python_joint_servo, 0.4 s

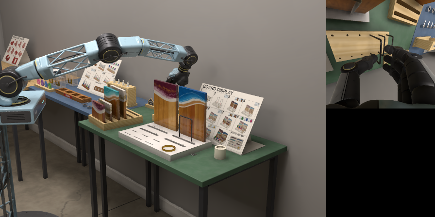R joints 1 68 37 43 -7 83 -106, 892 286 182, -26 39 -88, -50 72 47, 16, tips 0 -21 175, 30 18 178, 0 18 178, -30 18 178. Torso joints 527. Base. Camera 595 -2060 812, 10 95 -29, 99 -10 0
arm.servo_j([0.019, 1.194, 0.643, 0.744, -0.121, 1.448, -1.851])
arm.gripper.move(0.016)
arm.move_thumb(0.000, -0.021, 0.175)
arm.move_index(0.030, 0.018, 0.178)
arm.move_middle(0.000, 0.018, 0.178)
arm.move_ring(-0.030, 0.018, 0.178)
torso.move(0.527)
base.move(0.000, 0.000, 0.000)

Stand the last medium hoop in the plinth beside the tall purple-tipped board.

arm.servo_j([0.019, 1.191, 0.642, 0.767, -0.121, 1.427, -1.847])
